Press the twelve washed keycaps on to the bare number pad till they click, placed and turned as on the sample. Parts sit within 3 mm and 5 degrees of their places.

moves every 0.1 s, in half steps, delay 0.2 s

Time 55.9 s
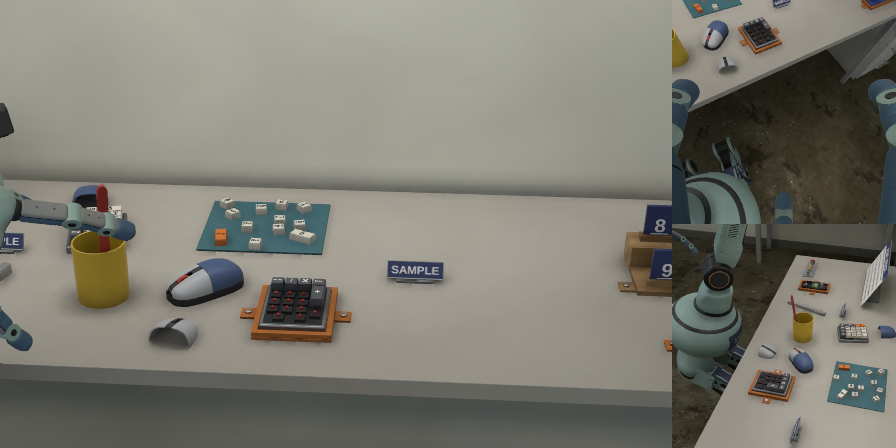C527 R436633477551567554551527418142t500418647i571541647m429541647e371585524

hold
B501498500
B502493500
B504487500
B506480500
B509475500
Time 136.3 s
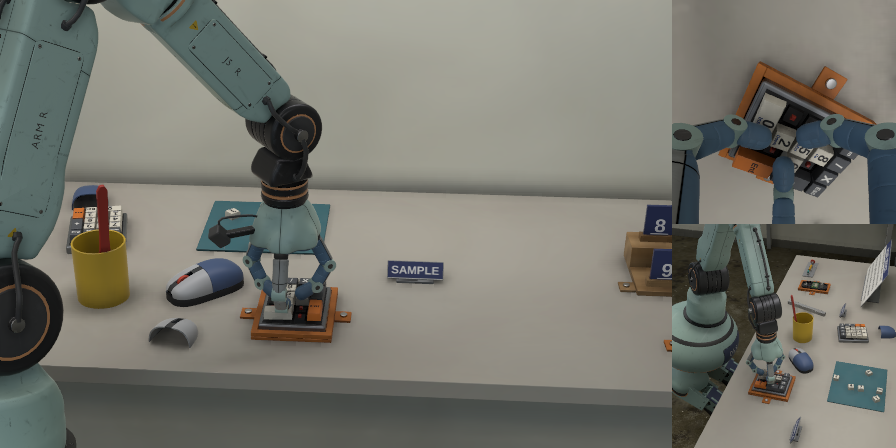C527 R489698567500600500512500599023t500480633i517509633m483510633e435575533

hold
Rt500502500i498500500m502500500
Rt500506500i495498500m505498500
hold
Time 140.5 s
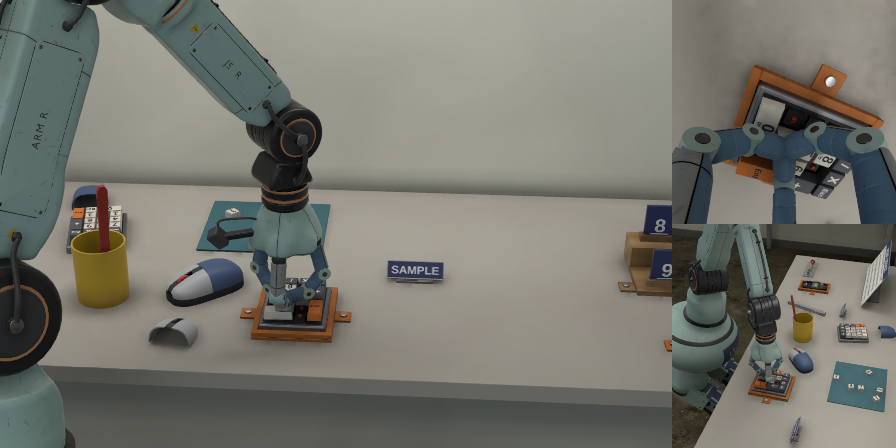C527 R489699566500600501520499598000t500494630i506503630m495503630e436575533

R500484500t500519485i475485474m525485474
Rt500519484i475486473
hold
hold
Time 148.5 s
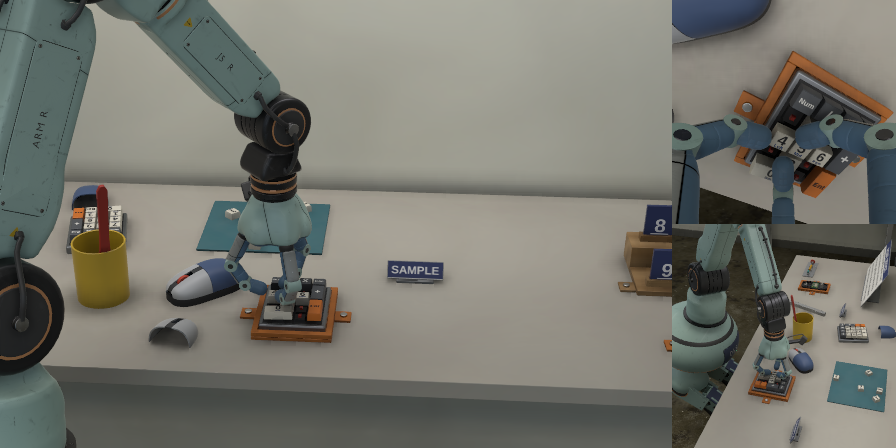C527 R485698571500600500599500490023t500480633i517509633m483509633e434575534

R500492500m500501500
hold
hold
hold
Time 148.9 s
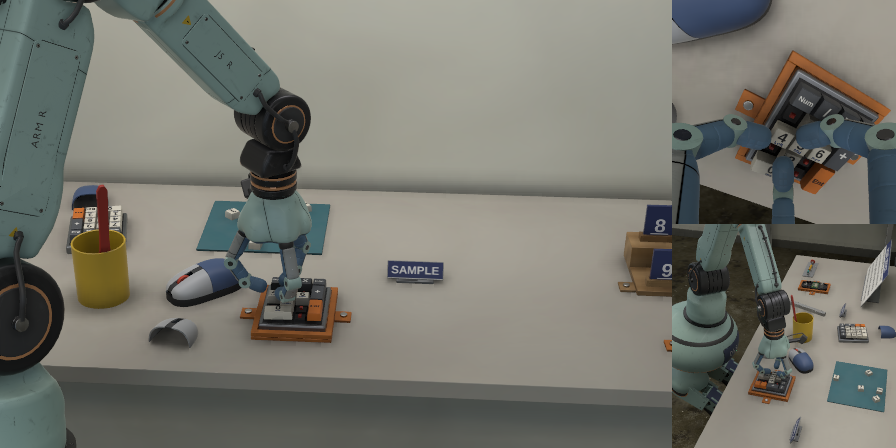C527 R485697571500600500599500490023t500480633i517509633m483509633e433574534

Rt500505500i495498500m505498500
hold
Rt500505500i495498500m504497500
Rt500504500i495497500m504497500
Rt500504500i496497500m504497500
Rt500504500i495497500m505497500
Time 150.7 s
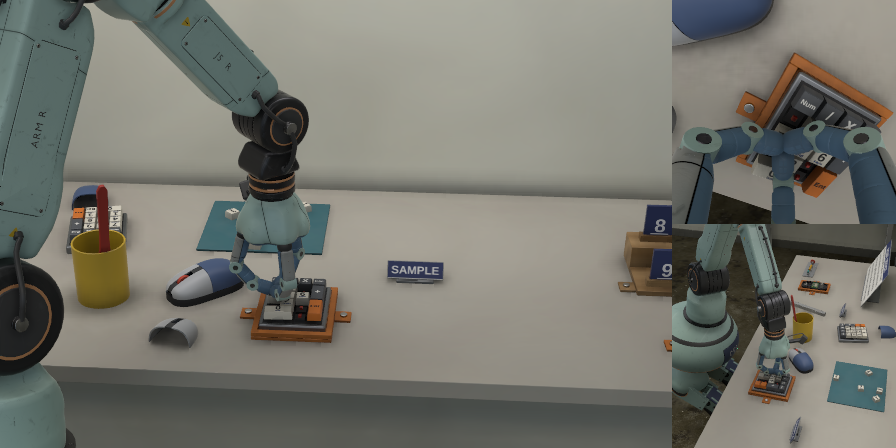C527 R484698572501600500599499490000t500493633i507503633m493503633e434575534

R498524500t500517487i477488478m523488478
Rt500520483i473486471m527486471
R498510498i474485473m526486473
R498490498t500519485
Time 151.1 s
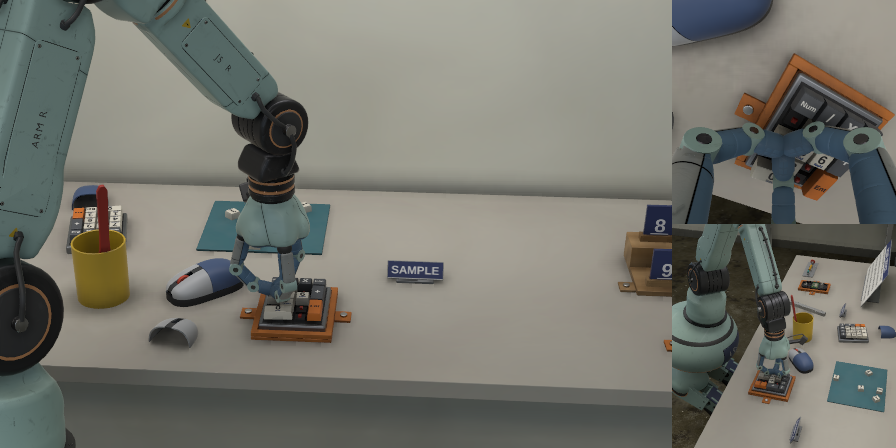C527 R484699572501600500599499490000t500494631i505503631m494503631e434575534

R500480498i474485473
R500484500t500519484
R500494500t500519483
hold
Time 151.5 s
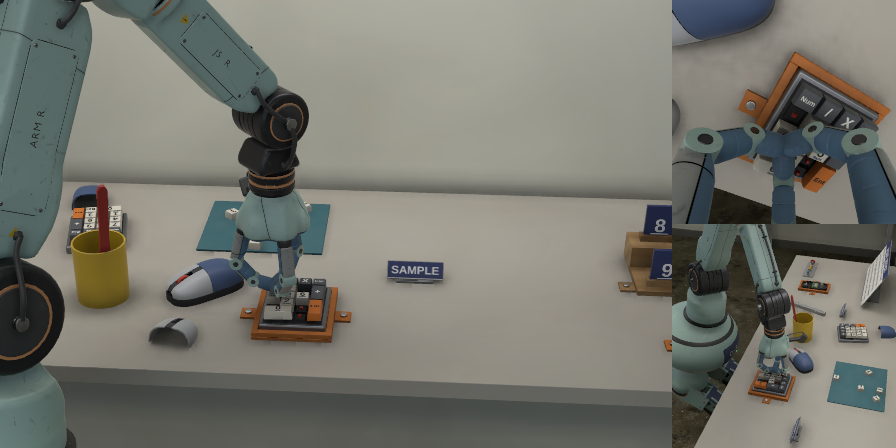C527 R484696571500600500599500490000t500494632i505503633m495503632e433574533

hold
R498492510509500493500t500517485i477487475m523487475
R498484522519498485500t500505493i490495488m510495488
R499476544528496476500t500490500i506505498m494505498
R498476571535496471500t500484502i513509501m487509501
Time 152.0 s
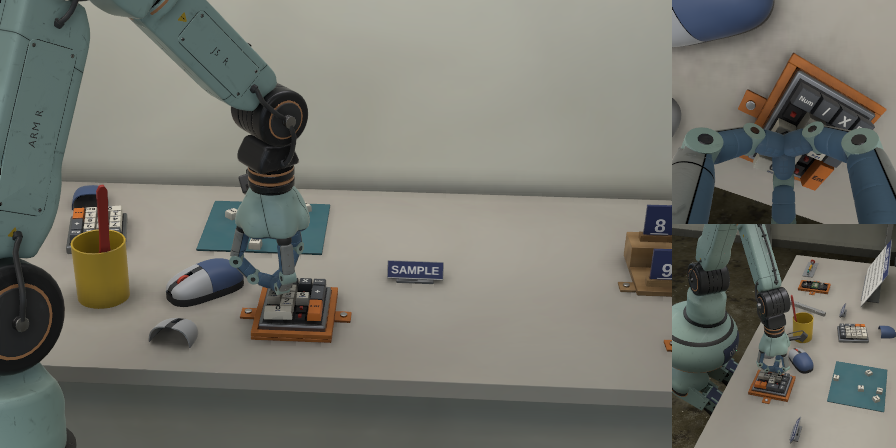C527 R484695572502600503599498490000t500494632i505503633m495503632e431573532

R498478595537494474500t500486503i512508502
R498480607534492479500t500492501
R501484618524492488500m496502501
R502492622513492494500m499500500
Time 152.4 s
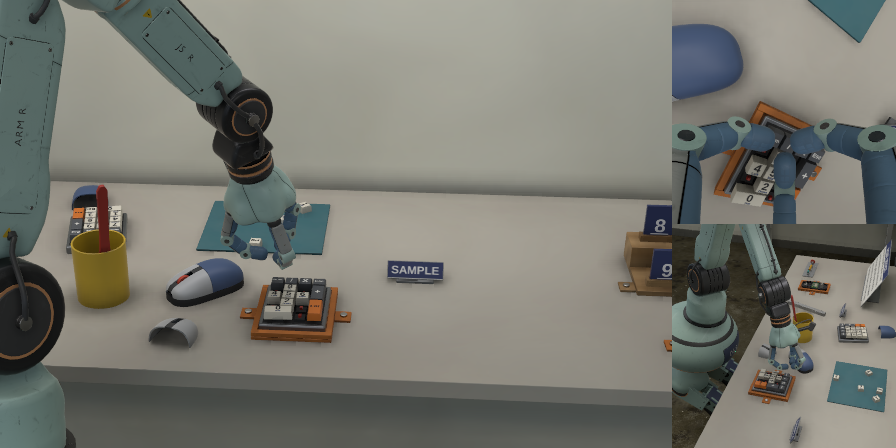C527 R484690587520595526598482491019t500481633i514509632m486509632e425571528

R501500626506490499500t500501500
R500508622502490502500
R500522620488490510500i500499500m501499500
R501534614473492516500
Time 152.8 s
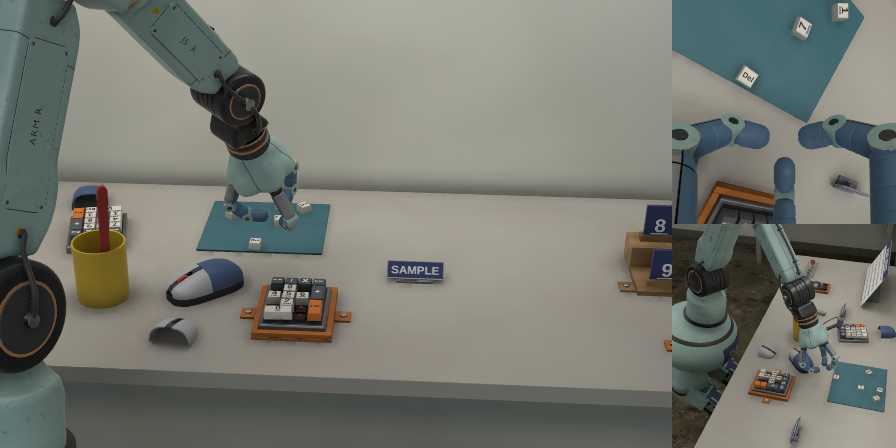C527 R485688613523590538597477495026t500479632i518511633m482511633e429575537

R503544590462494520500
R504546560458494523500
R503538533462496520500
R502526514471498513500
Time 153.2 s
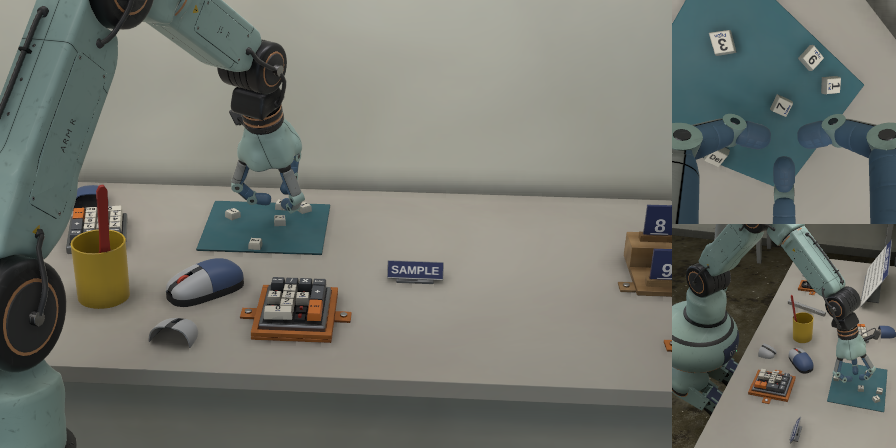C527 R485695636511597521599488503024t500480633i518510633m483510633e438591557

R501512504
R500504500496500501500
hold
hold
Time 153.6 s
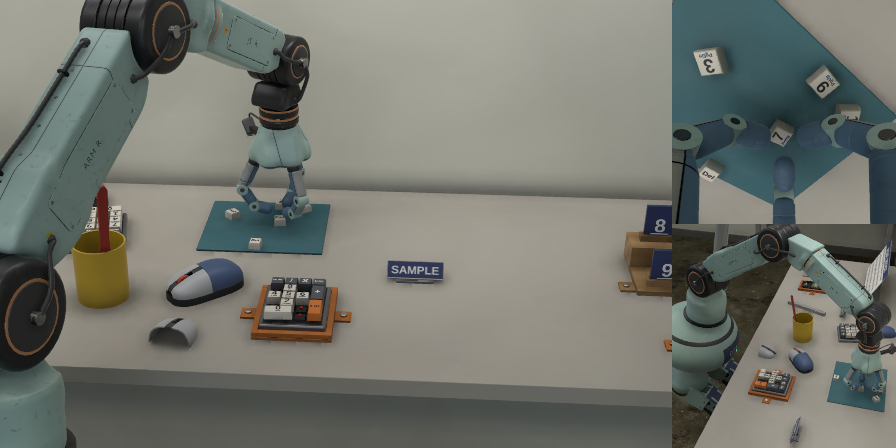C527 R485701640500600500600500507024t500480633i518510633m483510633e444606569

R500508500
R500518498502498500500
R500518498
R500512498
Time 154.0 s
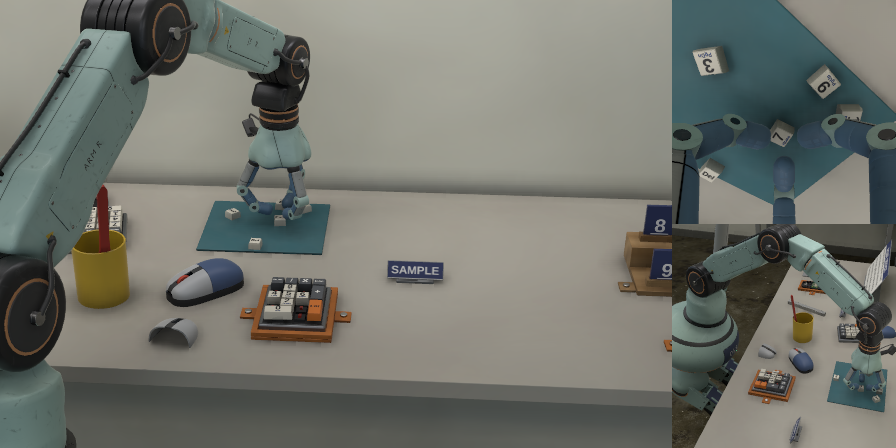C527 R485702639500600500600500507024t500480633i518510633m483510633e445606569

hold
R500502500
hold
hold
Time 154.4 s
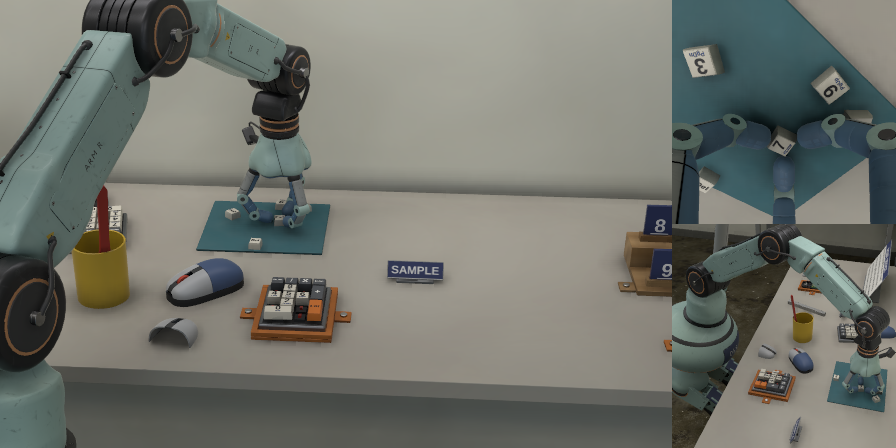C527 R485705639500600500600500507024t500480633i518510633m483510633e445607569

Rt500505500i495497500m505497500
hold
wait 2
Rt500500499i498499498m502499498
hold
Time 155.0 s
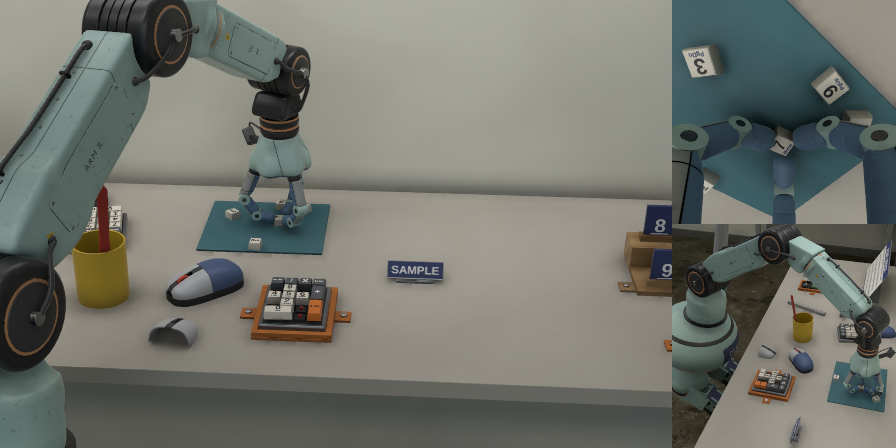C527 R485705639500600500600500507016t500484633i514508633m486508634e445607569

R500494500
R500482500m501499499
R501468494507510497500i499500499
R499456484522526491500
R497448459537544488500
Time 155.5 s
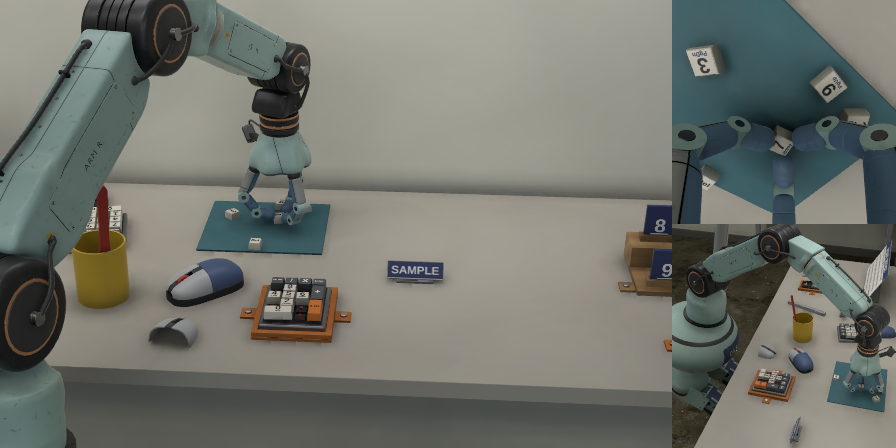C527 R485703639500600500600500507016t500483632i514508633m486508633e445606569

R496444426549560488500
R496450402552570493500
R498462382544578503500i499499500
R499476372530582513500
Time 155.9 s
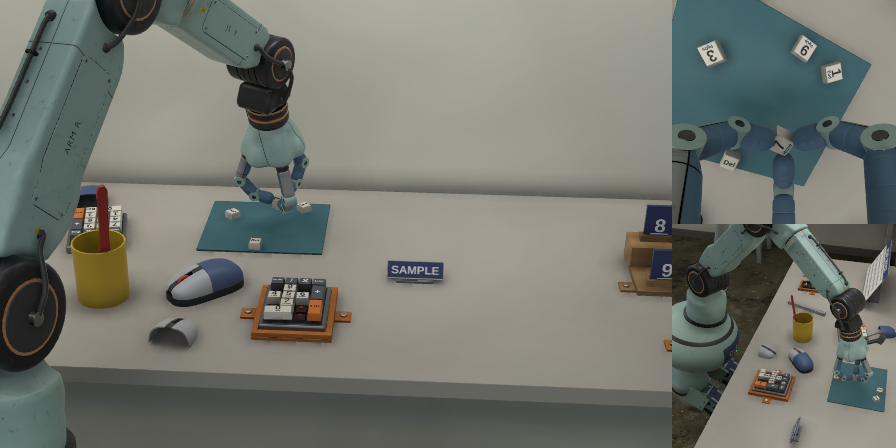C527 R485692631511596524597494476017t500483632i514508632m486508633e437587553

R500492366520584524500
R498506368509584530500
R499518374498582534500
R501530387485576538500
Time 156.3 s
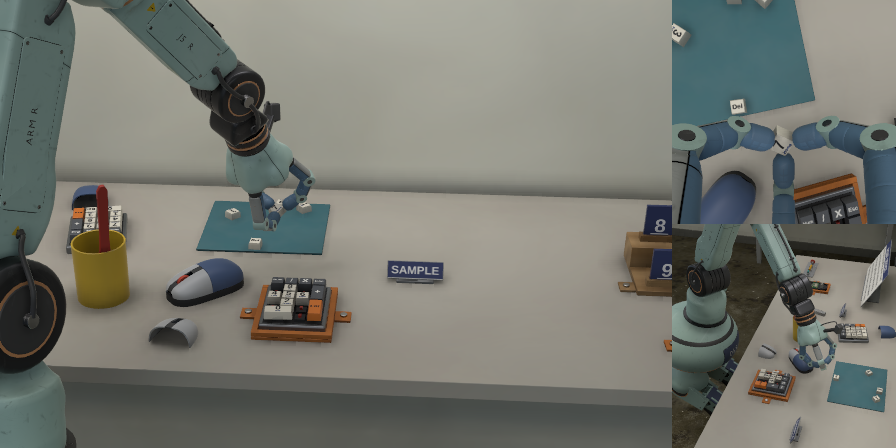C527 R485686605524589538565514426017t500483632i515508633m486508633e426572532

R503538409471566542500
R504538440463550540500
R505532468466534533500
R504524487474520522500
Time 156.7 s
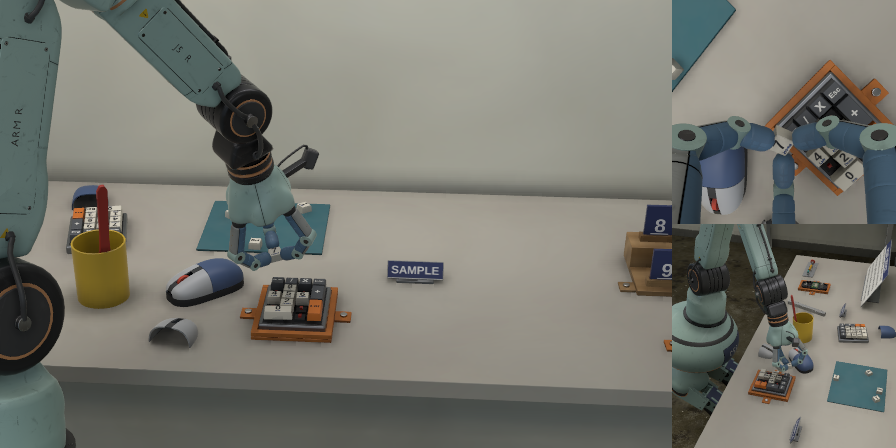C527 R485691581515597519511518402017t500483632i515508633m486508633e426571528

R501512496
hold
hold
hold
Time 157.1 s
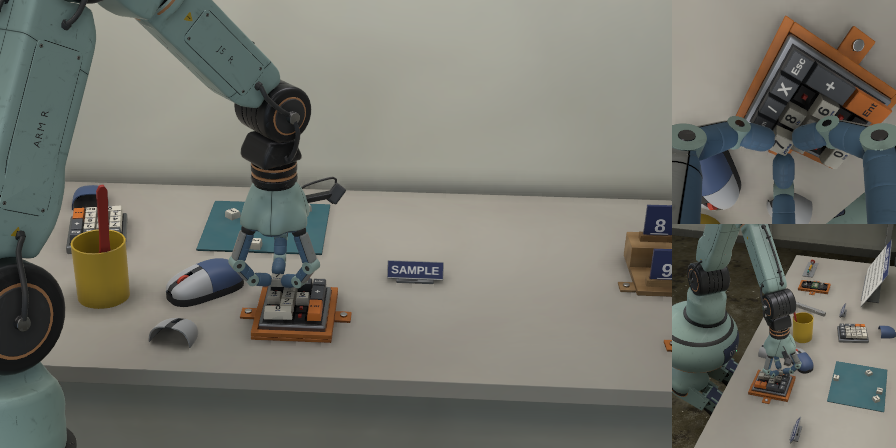C527 R485696576500600500492500400017t500483632i515508633m486508633e434575535

R500506500500504500500
R498510500500506500500
R498510500
R500508500500502500500
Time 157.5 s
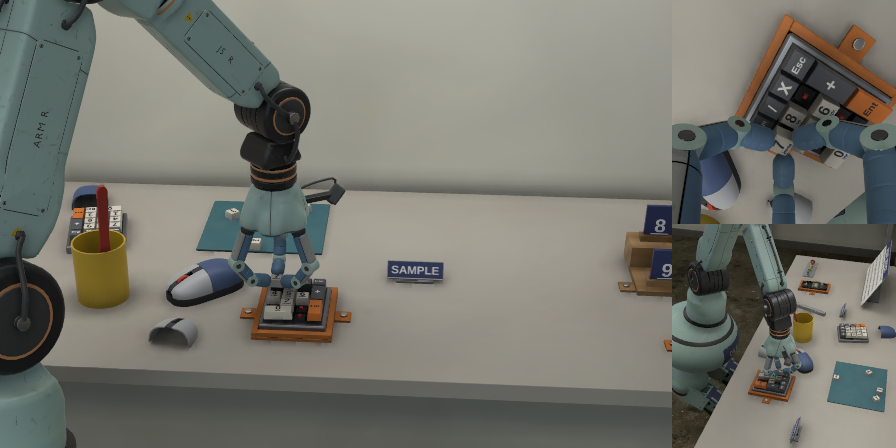C527 R485696576500600500491500400017t500483632i515508633m486508633e434575535

hold
hold
hold
hold
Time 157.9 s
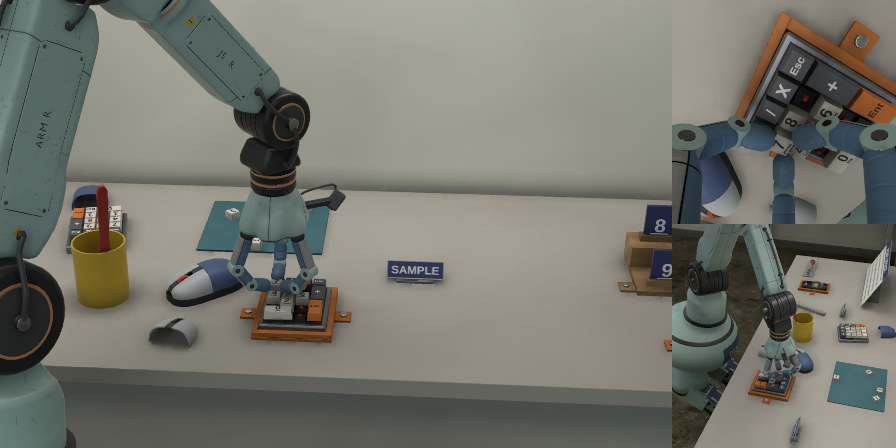C527 R485698576500600500489500401017t500483632i515508633m486508633e434576536

hold
Rm501500500
Ri499500500m501500500
Rt500498500i502501500m498501500
Rt500497500i503502500m497501500
Rt500497500
Rt500499500m497502500
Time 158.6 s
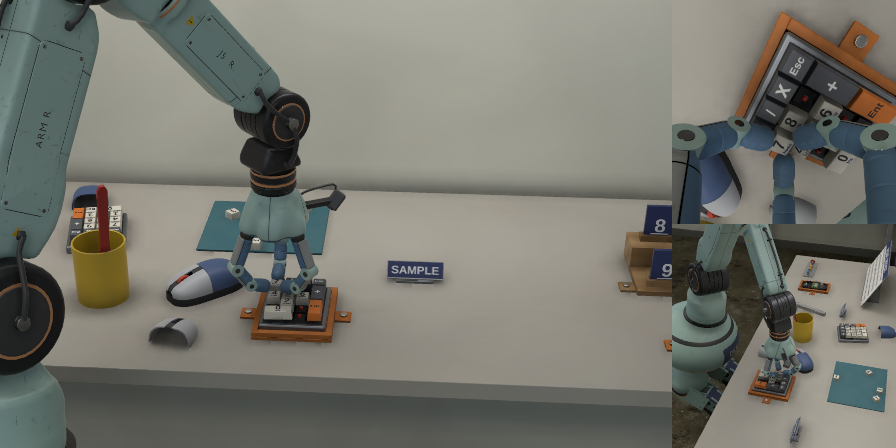C527 R485698576500600500489500401018t500482632i515508633m486508633e434576536

hold
Rm499501500
R500498500
R500494500
R500494500
hold
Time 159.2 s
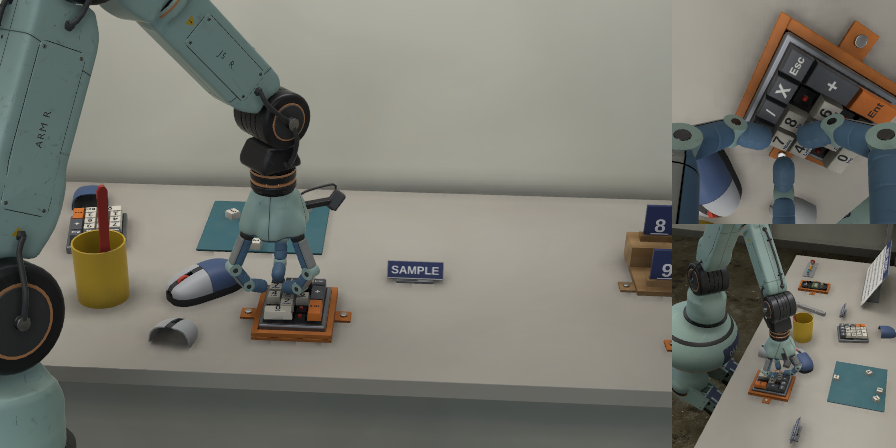C527 R485698576500600500489500401024t500480632i518510633m482510633e434576536

hold
Rt500505501i495498500m505497500
hold
Rt500505500
Rt500504500i495497500m505497500
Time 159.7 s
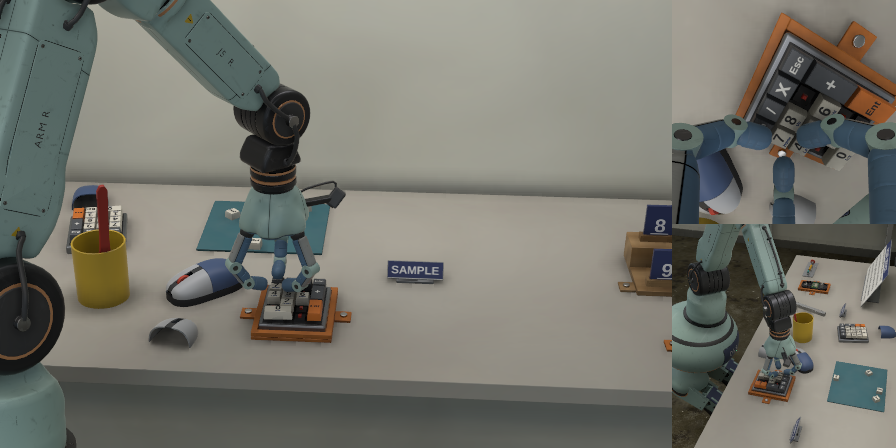C527 R485697576500600500489500401022t500481632i517509633m483510633e434575535

Rt500504500i495497500m505497500
Rt500504500i495497500m505497500
Rt500505499i495497499m505497499
Rt500505499i495497499m505497499
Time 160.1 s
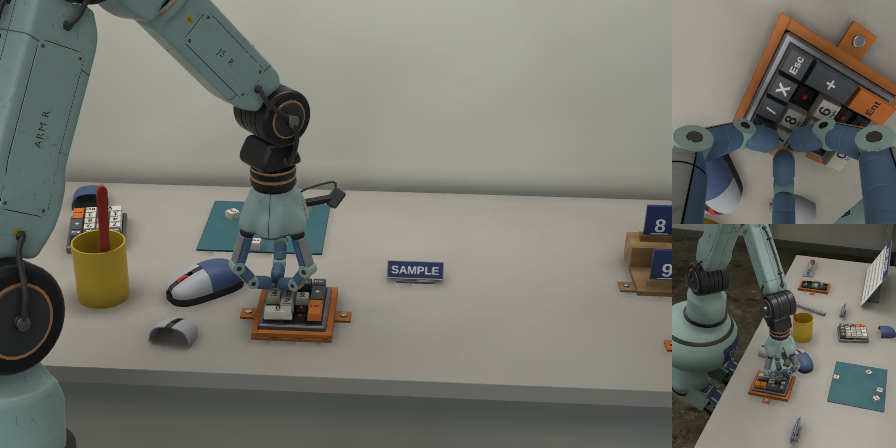C527 R485697576500600500489500401009t500487633i511506633m489506633e434575535

Rt500505500i495497500m505498500
R500500502t500505500i496498500
R501502504t500503498i496498497m504498497
R502508502t500504497i495497496m506497496
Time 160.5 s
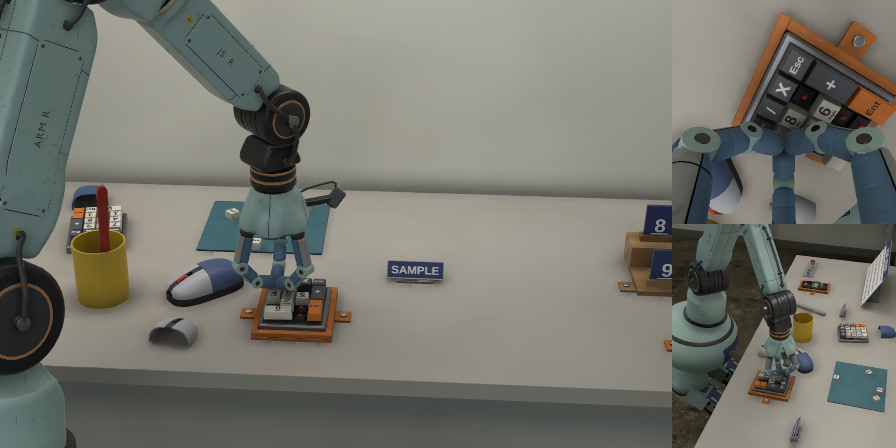C527 R485697576500600500489500401000t500492633i507504634m493504634e434575535

R502514500i494496496
R500516500
R500520502m506497497
R502522502t500507496i490494494m510495494
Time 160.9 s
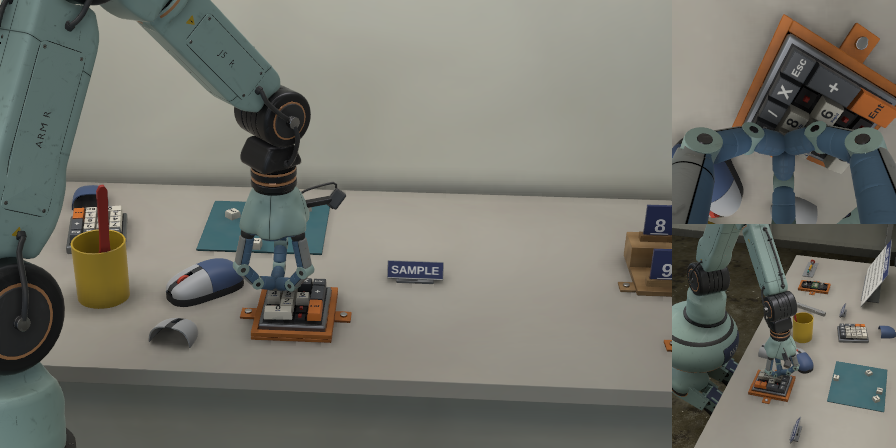C527 R485698576500600500489500401000t500493633i507504633m493503633e435576536

R502524502t500514490i481489484m519489484
R500524502t500520484i474485473m527485473
R500520502t500520483i473485472m527485472
R500500502t500519484
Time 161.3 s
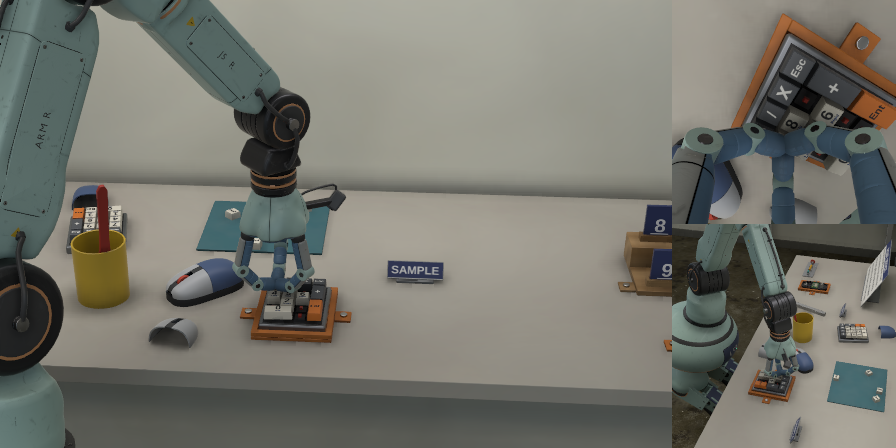C527 R485698576501600500489500401000t500494632i506504632m493503632e435576536

R500482500
R500482500i475485472
R500490500
hold
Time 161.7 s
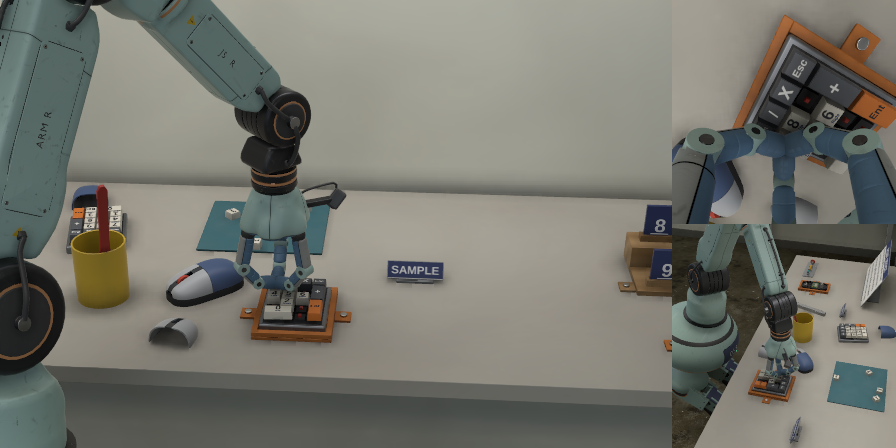C527 R485697576500600500489500401000t500495632i505503633m494503632e434575535

hold
R500490510507496493500i475485472
R502482525517492485500t500512489i482489481m518490481
R504478549528486476500t500497497i499499494m502499494
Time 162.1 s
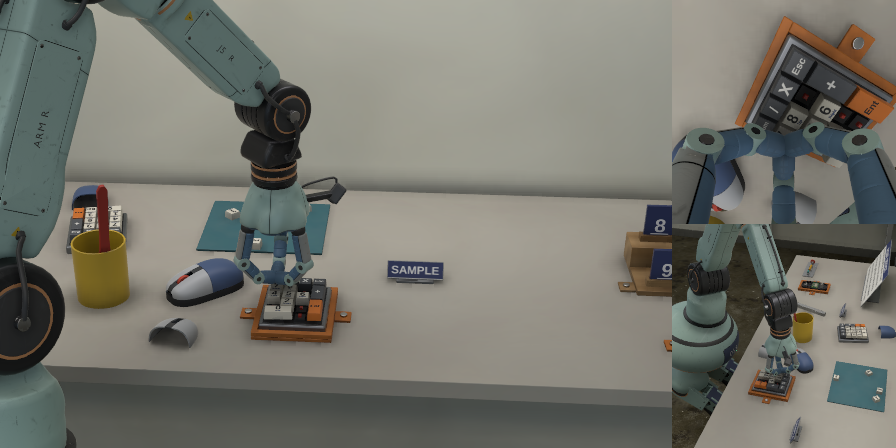C527 R485696576500600500489500401000t500495632i505503633m494503632e434575535

R507476576536478469500t500485502i511507500m489507500
R509478601536472467500t500485502i513508501m488509501
R513480618531470471500t500488503
R515486628518470479500m494504501
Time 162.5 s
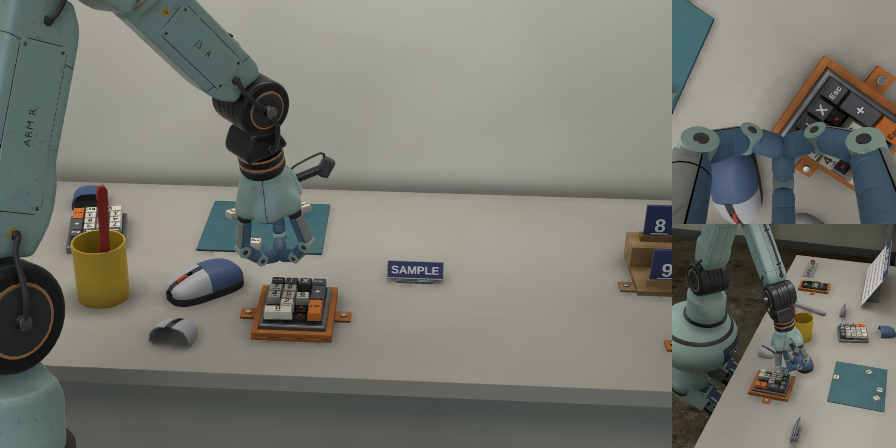C527 R486691587516597520501520402001t500491630i507504631m493504630e428572531

R516490633507470485500i502501500
R516500633502468490500
R516508634497468493500t500501500
R516520633482468501500i500499500m500499500
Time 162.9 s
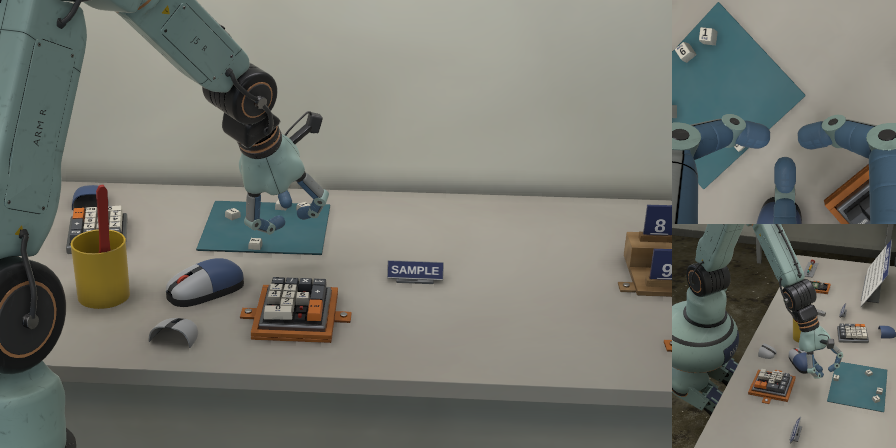C527 R490688614524590537526531408025t500479633i518511633m483511632e431576539

R516532622468470509500
R515540594461476514500
R509544564459480517500
R508538538465486516500
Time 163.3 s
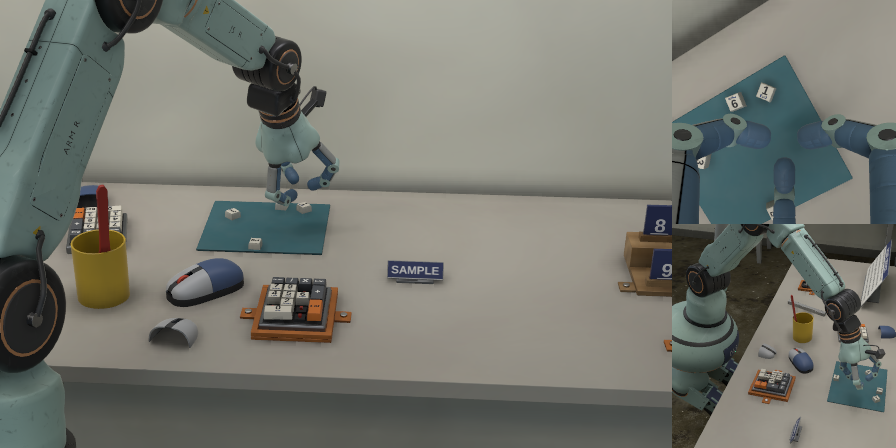C527 R493692641516594529547519414025t500480633i518510633m482511632e441592558

R505530521471490515500
R503516509482496509500
R502506502493498503500
R500500502
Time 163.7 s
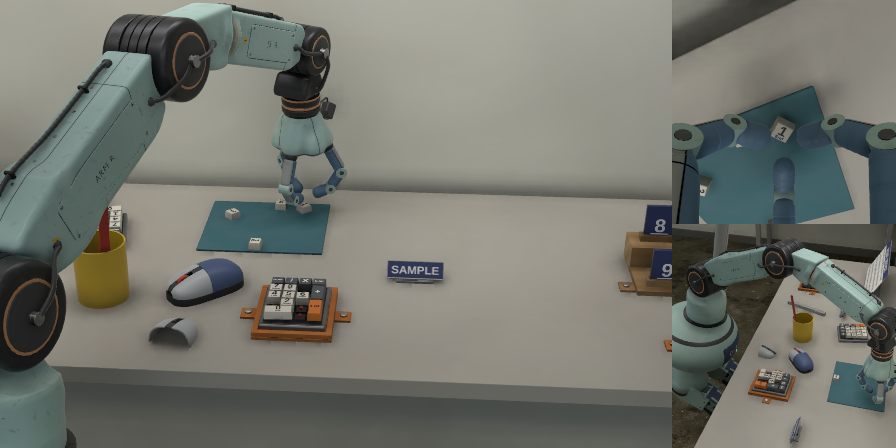C527 R494700650503600506555503416024t500480633i518510633m482510632e450619574

hold
hold
hold
R501510496
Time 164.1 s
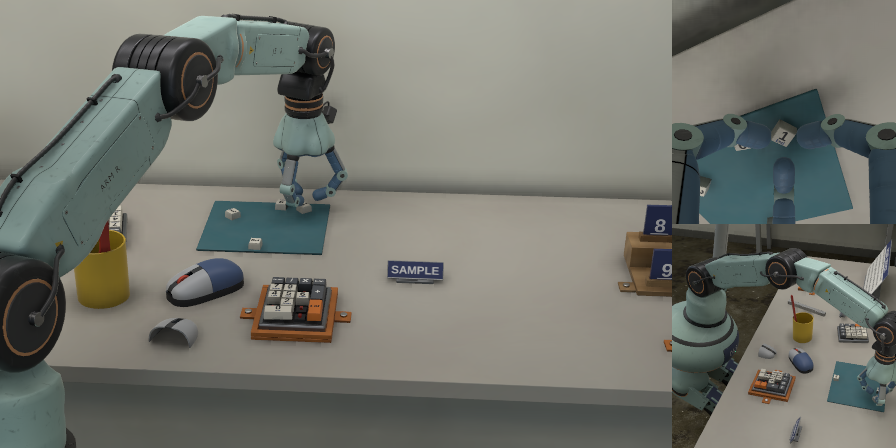C527 R494701651500600500556500417024t500480633i518510633m482510632e451623576

R501518494
R501518496
R500512500
hold
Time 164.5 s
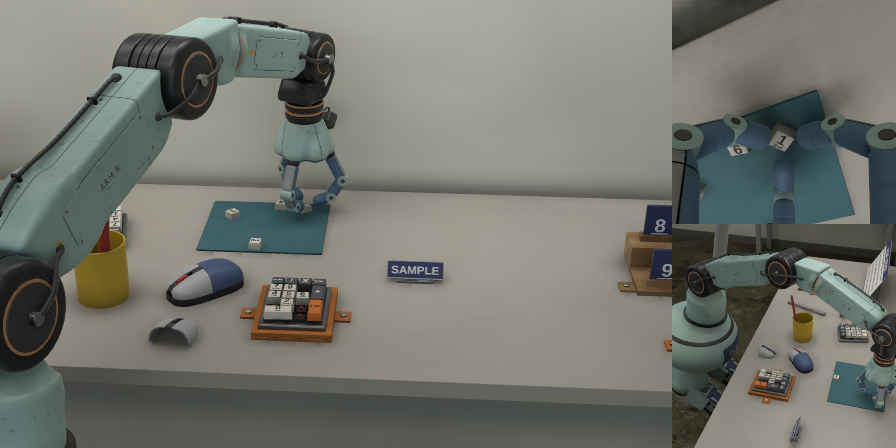C527 R494704650500600500556500417024t500480633i518510633m482510632e451623576

hold
hold
Rt500505499i496498500m504498500
hold
Rt500505500i495498500m504498500
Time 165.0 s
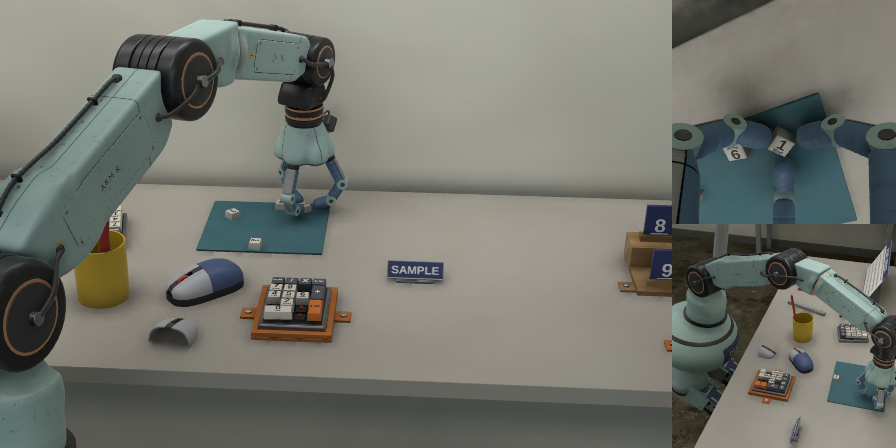C527 R494705650500600500556500417024t500480633i518510633m482510632e451623576

Rt500504500i495498500m504498500
Rt500499500i498499500m500500501
Rt500499499i499499498m501499499
R500496500
R500484500
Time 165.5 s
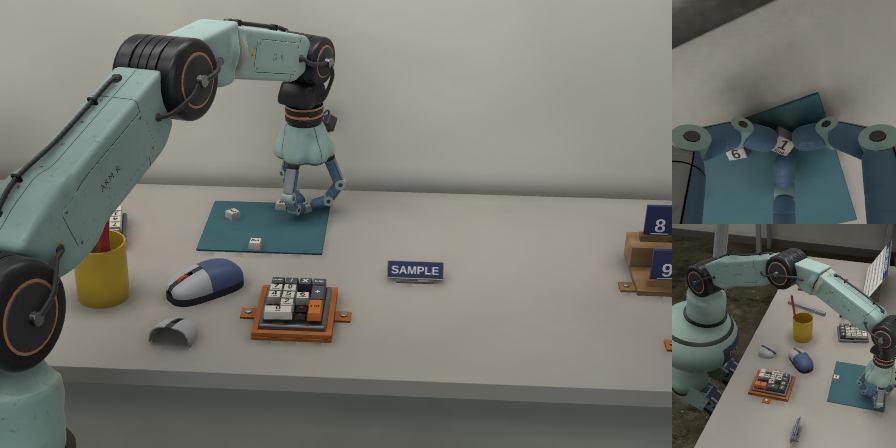C527 R494705650500600500556500417016t500485633i514508634m486508633e451623576

R499470496504496499500i499500499
R498458486513490492500
R496452465523484486500
R492454442527480482500
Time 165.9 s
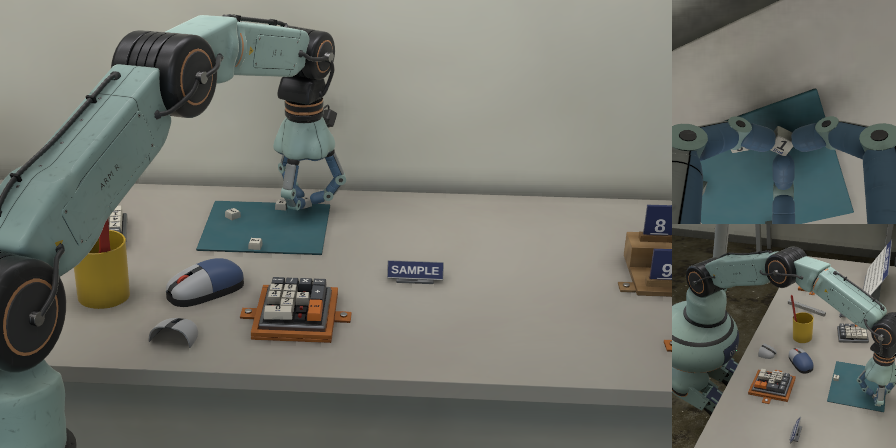C527 R494702650501600501557501418016t500484632i514508632m486508632e451621575

R490456425530478479500
R487464407531476473500
R484472390527472470500
R484478378515470472500
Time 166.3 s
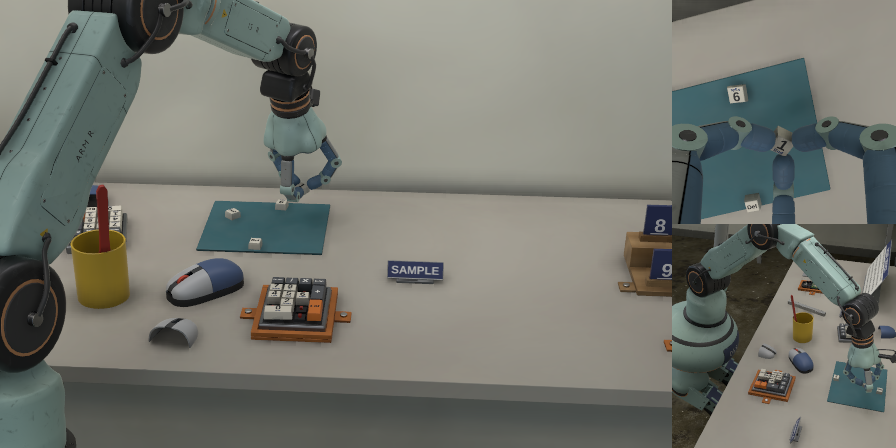C527 R493691639512597522568508428016t500484632i514508632m486508632e442594559

R484486378500470478500
R486496380490470484500
R486502380484470487500
R487508382479472490500i499499500
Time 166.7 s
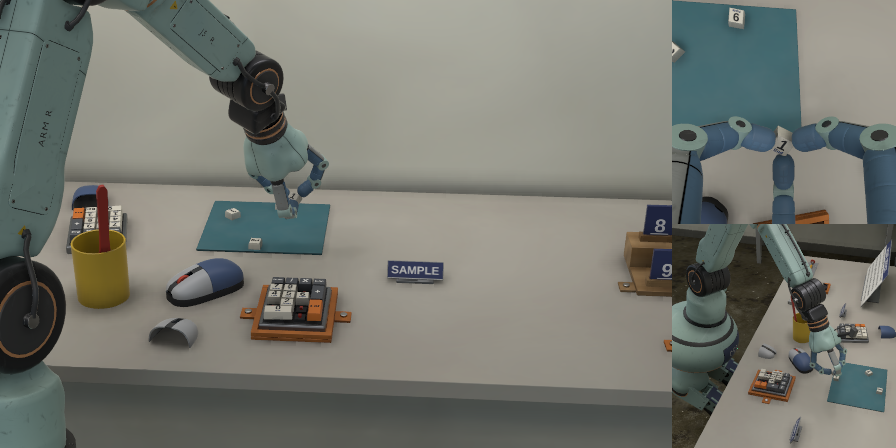C527 R490685615524589538584501445016t500484632i514508632m486508632e430576538

R486514380474470496500
R487522386467470505500
R490528391459470513500
R493534412458474519500
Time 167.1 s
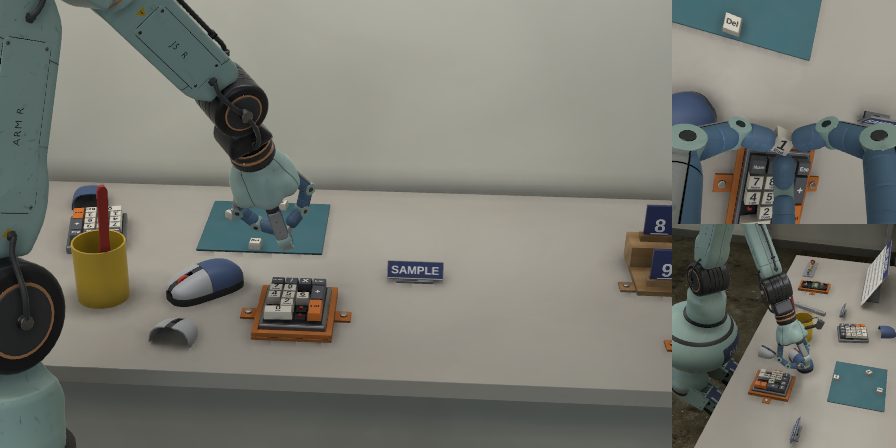C527 R487686589524592532593488465016t500484632i514507632m486508632e423570526

R495536434461478524500
R498532461470486521500
R501524480479492517500
R499514492488496510500m501500500
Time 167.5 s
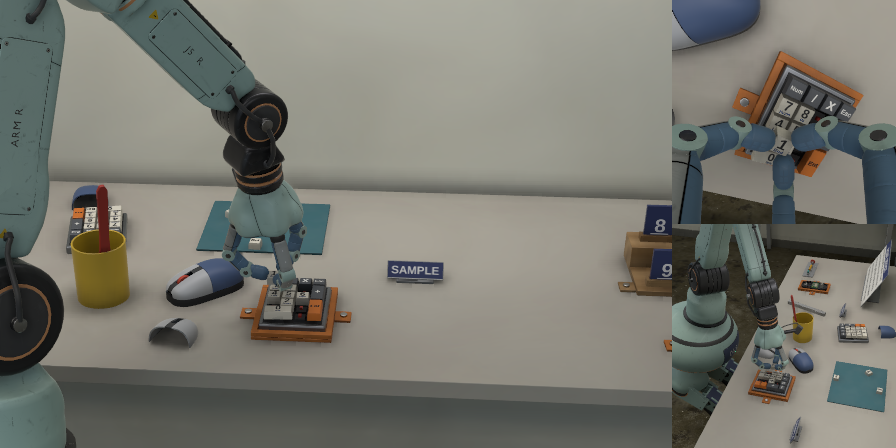C527 R485693569508599509599493488016t500484632i514507633m486508632e427571527

hold
hold
hold
R500506502m501500499
